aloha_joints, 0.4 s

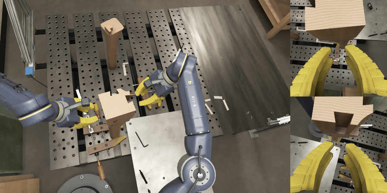R joints 107 22 -95 55 -91 132 -141, 651 -122 466, -39 41 -82, 72 69 0, 25. L joints 94 31 -60 125 -131 111 12, 505 32 467, 40 -41 -82, -72 -70 0, 30. Camera 343 -154 1198, 41 3 -91, 37 -92 14
[1.632, 0.539, -1.054, 2.185, -2.294, 1.929, 0.209, 0.27, 1.864, 0.390, -1.652, 0.959, -1.592, 2.304, -2.463, 0.23]

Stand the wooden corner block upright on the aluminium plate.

[1.591, 0.500, -1.083, 2.136, -2.341, 1.897, 0.185, 0.25, 1.813, 0.426, -1.576, 1.104, -1.564, 2.188, -2.283, 0.21]
